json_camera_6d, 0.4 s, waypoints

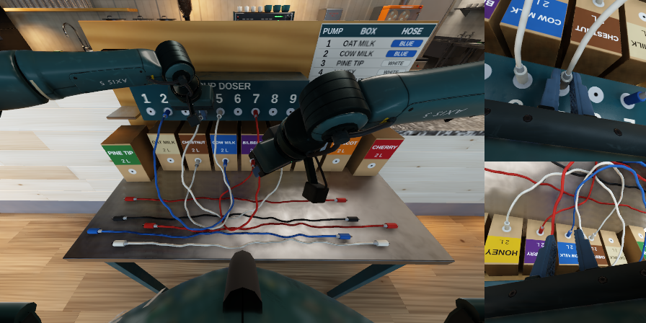R 50 17 372, -25 37 89, -86 35 -39, 26. L -134 -149 524, -1 20 98, -100 1 -1, 15. Base. Head 0 41. Camera 1303, 0 -75 -66
{"right": {"position": [0.050, 0.017, 0.372], "rotation": [0.453, 0.861, -0.232, -0.855, 0.346, -0.386], "gripper": 0.026}, "left": {"position": [-0.134, -0.149, 0.524], "rotation": [0.013, 0.979, -0.205, -1.000, 0.010, -0.013], "gripper": 0.015}, "base": [0.000, 0.000, 0.000], "head": [0.001, 0.721]}

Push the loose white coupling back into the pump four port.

{"right": {"position": [0.050, 0.017, 0.372], "rotation": [0.453, 0.861, -0.232, -0.855, 0.347, -0.386], "gripper": 0.026}, "left": {"position": [-0.134, -0.160, 0.537], "rotation": [0.013, 0.979, -0.204, -1.000, 0.010, -0.012], "gripper": 0.000}, "base": [0.000, 0.000, 0.000], "head": [0.002, 0.721]}
